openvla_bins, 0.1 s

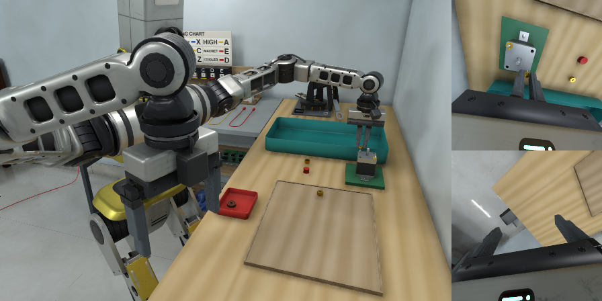R -61 96 441, 3 91 42, 68 -32 65, 110. L 458 -22 1108, 2 91 42, -94 -12 31, 11. Base. Camera 1369, -3 -91 -42

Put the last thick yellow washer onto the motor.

128 128 128 128 128 128 255 128 129 128 128 128 128 0 128 128 128
